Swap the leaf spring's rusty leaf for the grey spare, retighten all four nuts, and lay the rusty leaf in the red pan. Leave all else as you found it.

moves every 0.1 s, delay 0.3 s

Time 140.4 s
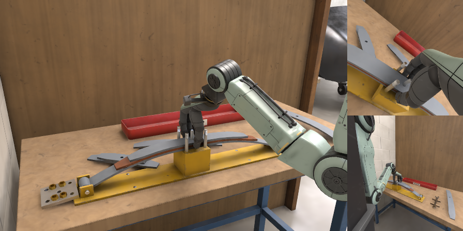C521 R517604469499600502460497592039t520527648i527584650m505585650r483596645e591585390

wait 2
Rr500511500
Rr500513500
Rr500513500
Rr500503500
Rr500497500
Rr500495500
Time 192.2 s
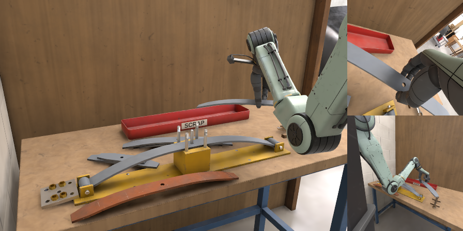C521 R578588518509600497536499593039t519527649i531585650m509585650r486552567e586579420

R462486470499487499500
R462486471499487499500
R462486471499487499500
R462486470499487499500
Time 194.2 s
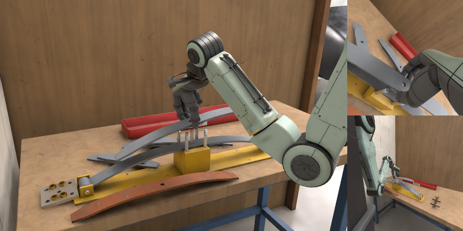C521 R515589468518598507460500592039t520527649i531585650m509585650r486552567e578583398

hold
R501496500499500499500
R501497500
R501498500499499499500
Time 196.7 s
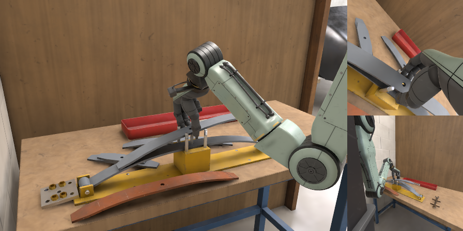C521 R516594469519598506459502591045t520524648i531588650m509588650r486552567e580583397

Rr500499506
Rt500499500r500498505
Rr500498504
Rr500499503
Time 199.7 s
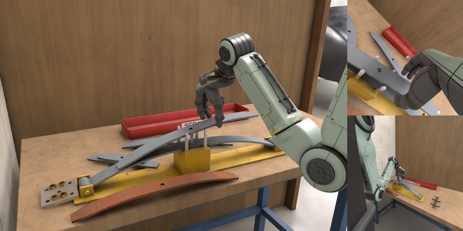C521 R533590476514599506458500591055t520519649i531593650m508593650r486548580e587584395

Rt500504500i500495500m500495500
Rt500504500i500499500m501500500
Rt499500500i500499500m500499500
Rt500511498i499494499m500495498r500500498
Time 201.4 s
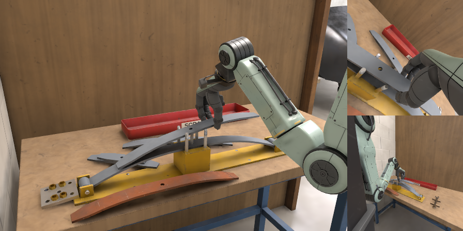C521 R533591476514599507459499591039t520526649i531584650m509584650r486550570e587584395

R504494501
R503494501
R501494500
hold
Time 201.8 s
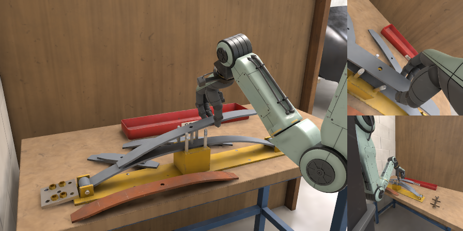C521 R533589476516598508459500591039t521526649i531584650m509584650r486551568e586584396

hold
hold
R500500499500500501500
R500502499500500502500
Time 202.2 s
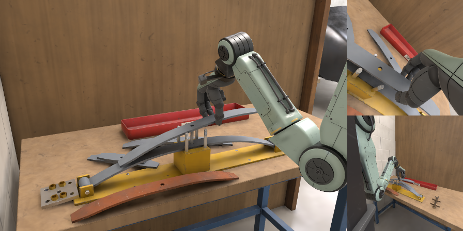C521 R534588477516598508459499591039t521526649i531584650m509584650r486551568e586584396

R501502499499500502500
R501502500499500502500
R500502500
R500502500500500502500
R501503499
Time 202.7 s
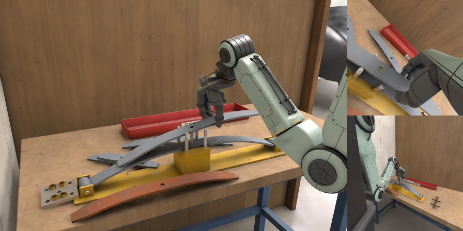C521 R534590476514599507460500591039t521526649i531584650m509584650r486551568e588584395

R501503499499500502500
R501502500
R501502500499500502500
R500503500
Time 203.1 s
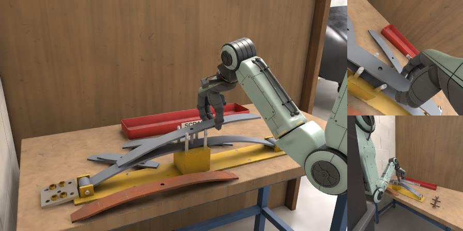C521 R534592476512599506460499592039t521526649i531584650m509584650r486551568e589585394

R500502500500499502500
R500502499500499502500t501530491m499487495
R500502499499500502500
R500503499
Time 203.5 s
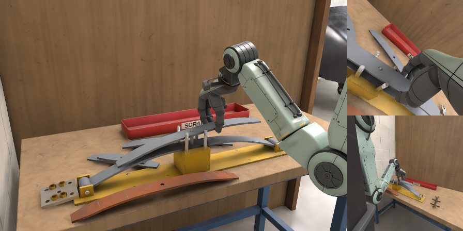C521 R534594477509599505460500592039t521526649i531584650m509584650r486551568e590585393

R500503500500500502500
R501502500500500502500
R501502499499500502500
R500502499
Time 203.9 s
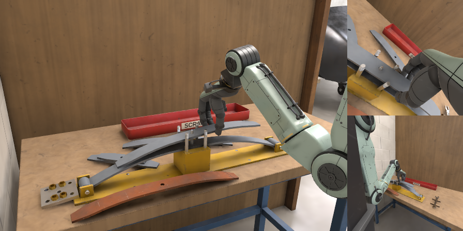C521 R534597477507600504460499591039t520526648i531584650m508584650r486551568e592585391

R500503500499500502500
R500503500
R501502499500499502500
R501502499500499502500
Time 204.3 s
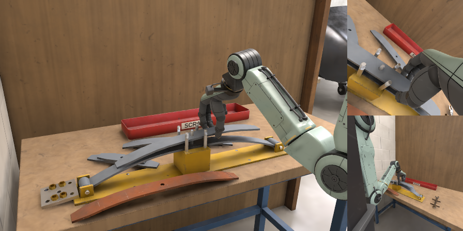C521 R534599477504600503460499592039t520526648i531584650m508584650r486551568e593585390

R501502499499500502500
R500502500
R500503500500500501500
R500502500500500502500
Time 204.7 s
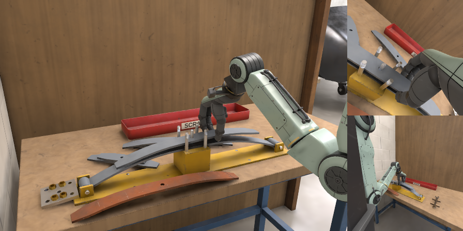C521 R534601477501600501460499591039t520527648i531585650m508584650r486551568e594585388

R501502499499500502500
R501502499499499502500
R501502500
R500501499500500501500
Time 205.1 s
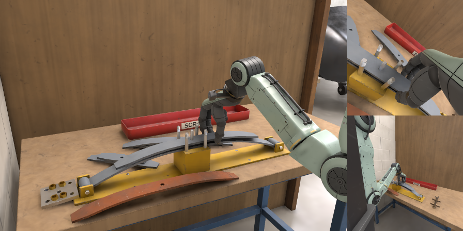C521 R534603477499600501460499592039t520526648i531585650m508584650r486551568e595585387

hold
hold
R500497499
hold
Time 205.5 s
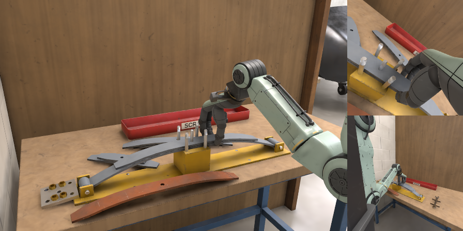C521 R534605477497600500460499592039t520527648i531585650m508585650r486551568e596585386

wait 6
Rt502528492i498484496m500487496
R500500499t501514497i499492498m500494498
Rt500499500i501500500m499500500
Ri500501500m500501500
hold
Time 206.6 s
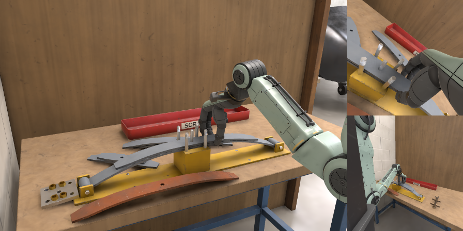C521 R534605477497600500460499592039t520527648i531585650m509584650r486551568e596585387

Rt500500499i500501500m500501500
Rt500499500i500501500
Rt500495500i500505500m500505500r500499501
Rt500492501i499509500m500509500r500498506
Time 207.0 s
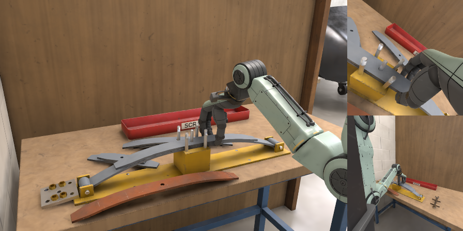C521 R534605477497600500460499591044t520524648i531587650m508587650r486551568e596585387

Rt500490501i499510500m500511500r500497508
Rt500490500i500510500m500511500r500498508
Rt500492500i500507500r500499506
Rr500500504
Rt500498500
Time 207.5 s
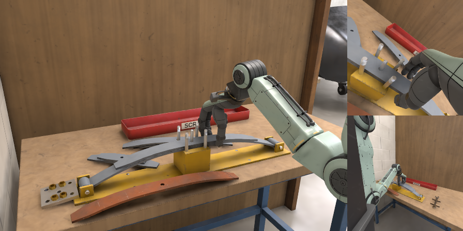C521 R534605477497600500460499591063t519516649i531597650m508597650r486549574e596585387

hold
hold
hold
R500496500
R500491500
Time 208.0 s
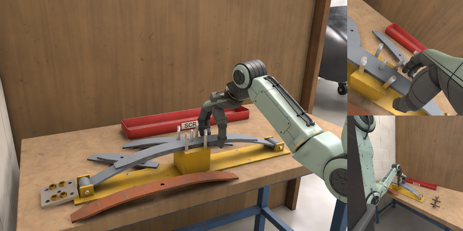C521 R534605477497600500460499591074t519510649i531602650m508602650r486548579e596585387

R501482500
R501474500
R500469500
R499468500
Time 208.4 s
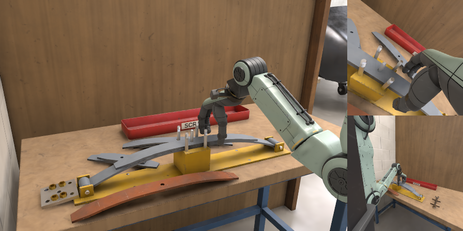C521 R534601477497600500460499591074t519510649i531602650m508602650r486548579e594585388

R500474500
R500482500
R500490500
R500496500
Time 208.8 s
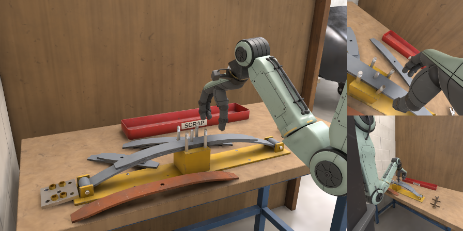C521 R534588476497600500460498591074t519510649i531602650m508602650r486548579e590585395

hold
hold
hold
Rt500499500i500502500
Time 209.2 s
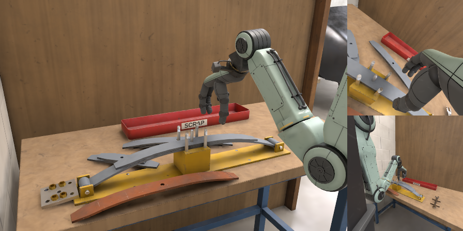C521 R534585477497600500460499591074t519510649i531602650m508602650r486548579e589584397

Rt500494501i499508501m499505500r500499507
Rt500486501i498516501m499512501r499505535
Rt500482499i497515500m498519500r498531559
Rt500484498i497513498m498518500r496573555
Rm498511499r498572529
Rr500540506
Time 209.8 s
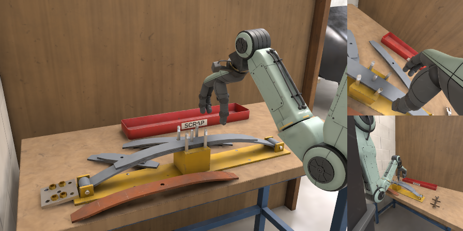C521 R534585477497600500460499591095t519499650i529616651m507611651r486548603e589584397

Rr501515498
Rr500506499
hold
hold
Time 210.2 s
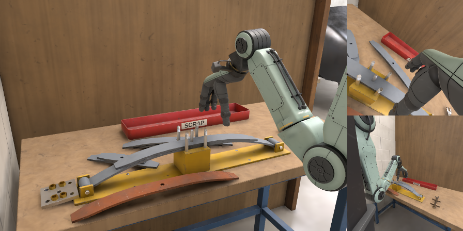C521 R534585477497600500460499591115t519487647i527623650m505625650r484620646e589584397

Rr500501500
R500496500t500509502i500497501m500497500r500497500
R499487501t500512502i500494501m500494500r500493500
R495483507500502500500t500514501i500491500m500491500r500490500
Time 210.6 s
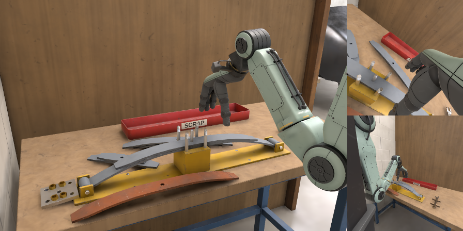C521 R534585477497600500460499591115t519487647i527623650m505625650r483626645e589584397

R488486516500505499500t500512500i500491499m500490500r500489500
R480494525500507499500t500510500i500492499m500489500r500489500
R473503533500509499500t500504500i500492500m500489500r500489500
R468512539501511500500t500504500i500495500m500495500r500495500
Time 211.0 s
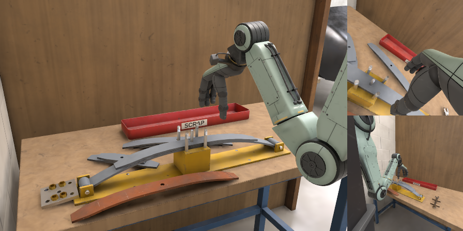C521 R532579480497600500463499593093t519502649i527613650m505616650r484616645e584583404

R466521543502513500500i500495500m500495500r500495500
R468532541502512499500t500501500i501500500m500499500
R472543535502510499500t500509500i500496500m500497500
R478549528502508500500t500501500i500498500
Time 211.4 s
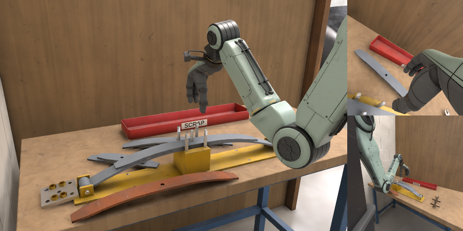C521 R518584496499600500479499598079t519508649i527605650m505607650r484606645e573578414

R484549520502506501500t500504500i500497500m500498500
R490542512502504501500t500496500i501500500
R496532505m500499500
R499520501t500497500
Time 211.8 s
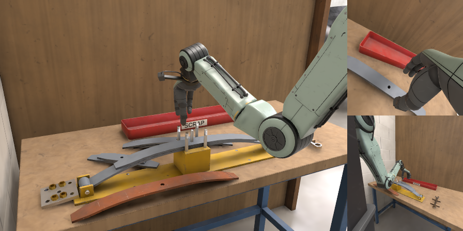C521 R508604509500600501491499600072t519512649i527602650m505604650r484604645e568576418

R501510500i499500500
hold
R500500500500501500500
hold
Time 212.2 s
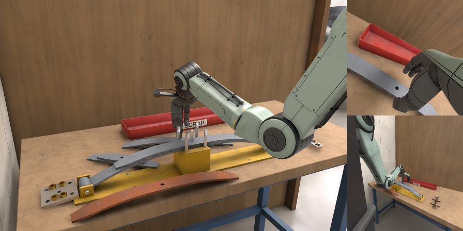C521 R507613511500600502493498600074t519510649i528602650m505603650r484604645e569576417

hold
R500505500t500502500i500497500m500497500r500497500
R500511500t500504500i500495500m500495500r500495500
R500517501m500495500r500495500
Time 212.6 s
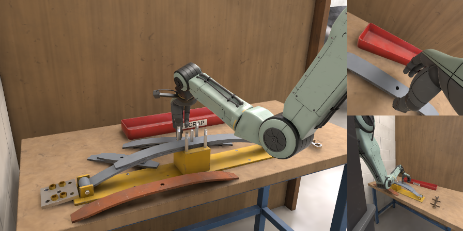C521 R507613511500600502494498600074t519510649i527602650m505603650r484604645e569576417

R500519501t500504500i500495500m500495500r500495500
R500516500t500504500i500495500m500495500r500495500
R500512499t500504500i500495500m500495500r500495500
Rt500504500i500495500m500495500r500495500
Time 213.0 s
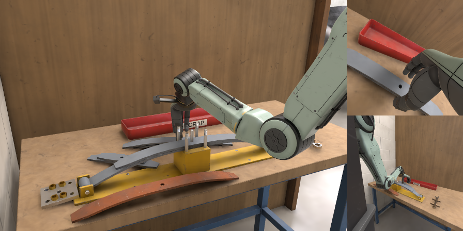C521 R507620511500600502494498600065t519513649i527597650m505598650r484598645e569576416

Rt500504500i501495500m500495500r500495500
R500500500t500504500i501495500m500495500r500495500
Rt500504500i500495500m500495500r500495500
Rt500505500i500495500m500495500r500495500
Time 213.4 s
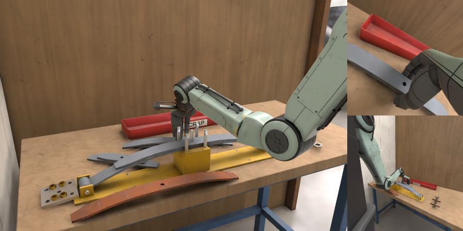C521 R507623511500600502494498600054t520518649i527591650m505591650r484592645e570577416

Rt500505500i500499500m500499500r500495500
Rt500505500r500499500
Rt500505500i500501500r500501500
Rt500505499i500496499m500497499r500499500
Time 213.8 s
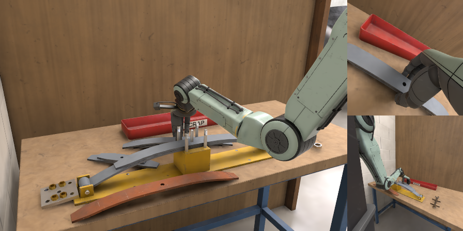C521 R507623511500600502494498600044t520524649i527587650m505587650r484586646e570577416

Rt501515497i499489498m500494498r500497499
Rt502525493i499483496m500490497r500495499
Rt502529492i499481496m500490497r501494499
Rt502529491m500489497
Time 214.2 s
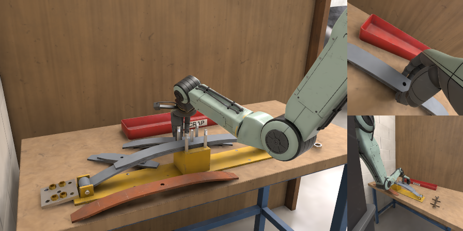C521 R507623511500600502494498600041t520527649i527587650m505587650r484587646e570577416

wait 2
Rr500511501
Ri500482495r501512501
Rr502513501
Ri500481495r500510500
Rr499506499
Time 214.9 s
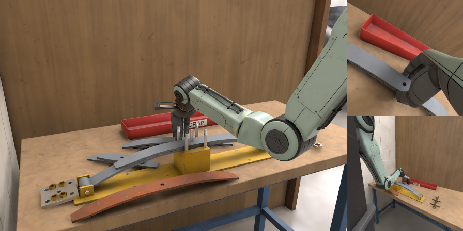C521 R507623511500600502493498600039t520528648i527586650m505586650r484594646e570577416

hold
Rr499500499
hold
hold
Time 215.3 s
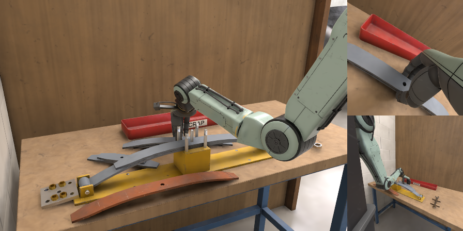C521 R507623511500600502494498600039t520528648i527585650m505586650r484603645e570577416

R500497500
R500494500
R500492500
R500489500
R500483500
R500479500
R500476501
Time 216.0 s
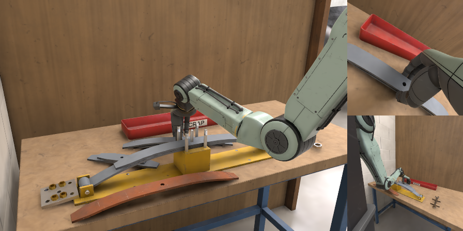C521 R507622511500600502494498600039t520528648i527586650m505586650r484603645e570577416

R500479500
R500487500
hold
hold
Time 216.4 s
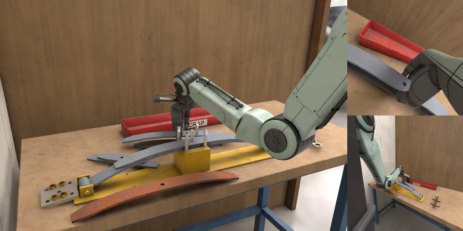C521 R507615511500600502494498600039t520528648i527586650m505586650r484603645e569576417

R501490497500499500500
R502482493
R503472488500498500500
R504467485500496500500
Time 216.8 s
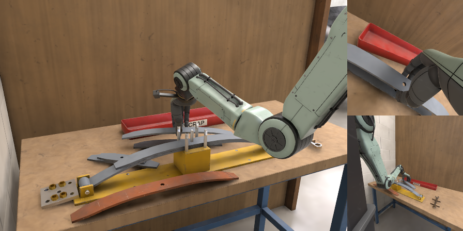C521 R507613511500600502493498600039t520528648i527586650m505586650r484603645e569576417

R504467486500496500500
R503471487500497500500
R502478491500498500500
R502484493
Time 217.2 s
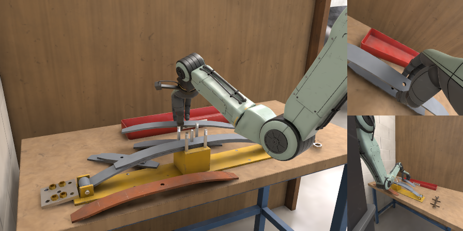C521 R508602506500600503489497599039t519528648i527585650m505586650r484603645e569577415

R501487494499499500500
R501487495500499500500
R502487495500499500500
R502487495500498500500
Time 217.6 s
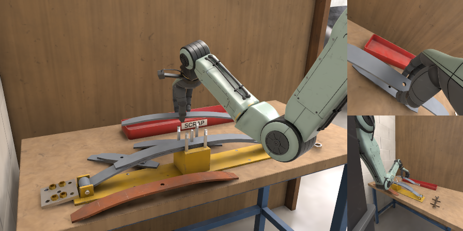C521 R509594502500600503487497599039t519528648i527586650m505586650r484603645e569577415

R501487495
R501487495500499500500
R501487495
R501487495500499500500
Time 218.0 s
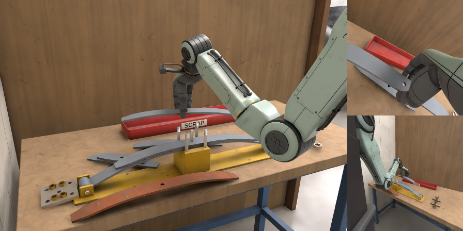C521 R509590501499600503484497599039t519528648i527586650m505586650r484603645e569577415

R502487494
R502488494500498500500
R502489492
R503492489500498500500
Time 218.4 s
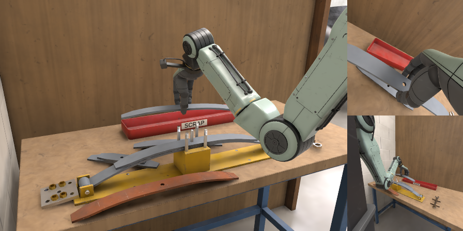C521 R510586498500600503483497599039t519528648i527586650m505586650r484603645e569577415

R505494481500495500500
R508496471500493500500
R510496463500491500500
R510497459499490500500
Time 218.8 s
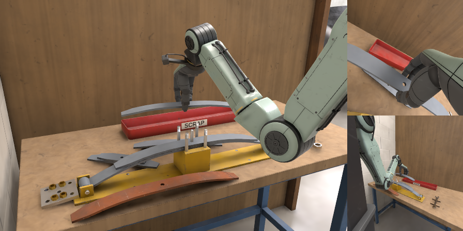C521 R511583494499600503480497598039t520528648i527586650m505586650r484603645e570578413

R509497462499491500500
R508497469500493500500
R505495479500495500500
R503494487499497500500
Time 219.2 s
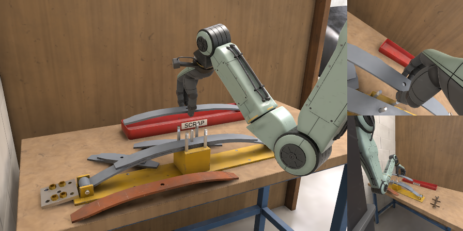C521 R515583478499600503466497594039t519528648i527585650m505586650r484603645e578582403

R502499493
R501504496
R500507498500499500500
R500507499500499500500
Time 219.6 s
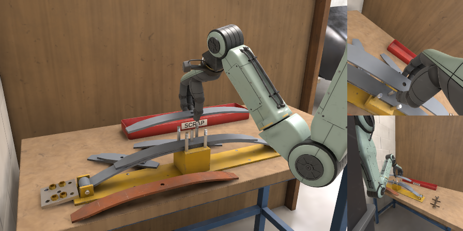C521 R517582470498600503460497592039t519528648i527586650m505586650r484603645e581583399

R501507499
R501507500
R500508500
R500508499
